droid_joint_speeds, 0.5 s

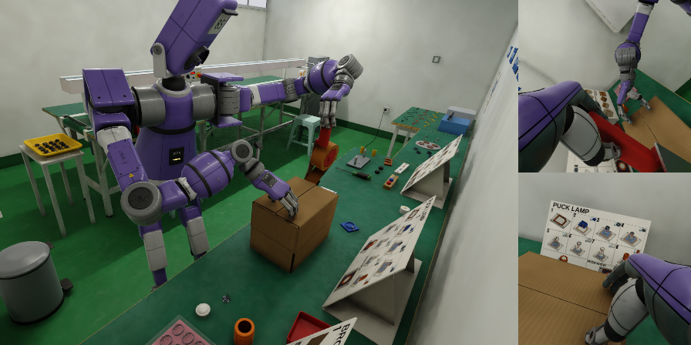R joints 74 4 -75 110 23 -81 85, 389 213 1012, -5 42 -90, 96 25 7, 70, tips 16 6 125, 21 91 126, 4 92 125, -12 91 121. L joints 111 99 -66 96 137 -90 -69, 335 410 1234, 25 -14 -96, -25 95 -21, 21, tips 18 -21 125, 20 -55 124, 3 -58 126, -12 -49 119. Torso joints 488. Base. Camera 956 -329 1522, -70 54 -46, 57 82 8

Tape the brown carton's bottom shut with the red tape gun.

[0.00, 0.00, 0.00, 0.00, 0.00, 0.00, 0.00, 0.24, 0.000, 0.000, 0.000, 0.000, 0.000, 0.000, 0.000, 0.000, 0.000, 0.000, 0.000, 0.000, 0.02, -0.22, 0.16, 0.19, -0.32, -0.12, 0.34, 0.95, -0.004, 0.004, 0.002, 0.000, 0.000, 0.000, 0.000, 0.000, 0.000, 0.000, 0.000, 0.000, 0.000, 0.000, 0.000, 0.000]
